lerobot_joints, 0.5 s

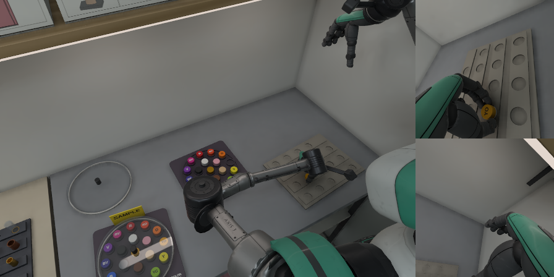R joints 104 22 -42 80 51 -114 36, 570 -133 424, 0 0 -100, 100 0 0, 96, tips 15 -12 123, 21 106 124, 4 106 125, -13 107 122, -28 104 102. L joints 81 26 -90 113 43 -65 54, 434 -81 28, 1 0 -100, -77 63 0, 24, tips 15 -27 124, 24 -66 125, 6 -66 125, -10 -40 66, -21 -39 60. Torso joints 224. Base. Camera -14 377 821, 66 -14 -73, -24 -97 -3
{"right_j1.pos": 103.7, "right_j2.pos": 21.8, "right_j3.pos": -41.7, "right_j4.pos": 79.7, "right_j5.pos": 51.2, "right_j6.pos": -114.2, "right_j7.pos": 36.4, "right_grip.pos": 100, "right_thumb_x.pos": 14.9, "right_thumb_y.pos": -12.0, "right_thumb_z.pos": 123.1, "right_index_x.pos": 21.1, "right_index_y.pos": 105.6, "right_index_z.pos": 124.2, "right_middle_x.pos": 3.9, "right_middle_y.pos": 106.3, "right_middle_z.pos": 125.3, "right_ring_x.pos": -12.5, "right_ring_y.pos": 106.7, "right_ring_z.pos": 121.6, "right_little_x.pos": -28.1, "right_little_y.pos": 104.4, "right_little_z.pos": 102.2, "left_j1.pos": 81.3, "left_j2.pos": 25.9, "left_j3.pos": -90.3, "left_j4.pos": 112.6, "left_j5.pos": 43.1, "left_j6.pos": -65.1, "left_j7.pos": 54.4, "left_grip.pos": 25, "left_thumb_x.pos": 15.5, "left_thumb_y.pos": -27.0, "left_thumb_z.pos": 124.2, "left_index_x.pos": 23.8, "left_index_y.pos": -65.9, "left_index_z.pos": 125.1, "left_middle_x.pos": 6.5, "left_middle_y.pos": -66.3, "left_middle_z.pos": 125.1, "left_ring_x.pos": -9.8, "left_ring_y.pos": -40.4, "left_ring_z.pos": 65.7, "left_little_x.pos": -21.0, "left_little_y.pos": -39.0, "left_little_z.pos": 59.6, "t1.pos": 224.3, "forward.pos": 0.0, "left.pos": 0.0, "turn_left.pos": 0.0}

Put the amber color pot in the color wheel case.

{"right_j1.pos": 103.7, "right_j2.pos": 21.8, "right_j3.pos": -41.7, "right_j4.pos": 79.7, "right_j5.pos": 51.2, "right_j6.pos": -114.2, "right_j7.pos": 36.4, "right_grip.pos": 100, "right_thumb_x.pos": 14.9, "right_thumb_y.pos": -12.0, "right_thumb_z.pos": 123.1, "right_index_x.pos": 21.1, "right_index_y.pos": 105.6, "right_index_z.pos": 124.2, "right_middle_x.pos": 3.9, "right_middle_y.pos": 106.3, "right_middle_z.pos": 125.3, "right_ring_x.pos": -12.6, "right_ring_y.pos": 106.7, "right_ring_z.pos": 121.6, "right_little_x.pos": -28.2, "right_little_y.pos": 104.3, "right_little_z.pos": 102.2, "left_j1.pos": 81.4, "left_j2.pos": 25.9, "left_j3.pos": -90.2, "left_j4.pos": 112.7, "left_j5.pos": 43.3, "left_j6.pos": -65.3, "left_j7.pos": 54.3, "left_grip.pos": 6, "left_thumb_x.pos": 16.3, "left_thumb_y.pos": -38.0, "left_thumb_z.pos": 122.5, "left_index_x.pos": 23.0, "left_index_y.pos": -59.7, "left_index_z.pos": 124.5, "left_middle_x.pos": 6.5, "left_middle_y.pos": -59.5, "left_middle_z.pos": 123.5, "left_ring_x.pos": -9.8, "left_ring_y.pos": -40.4, "left_ring_z.pos": 63.7, "left_little_x.pos": -21.0, "left_little_y.pos": -39.0, "left_little_z.pos": 57.6, "t1.pos": 224.3, "forward.pos": 0.0, "left.pos": 0.0, "turn_left.pos": 0.0}
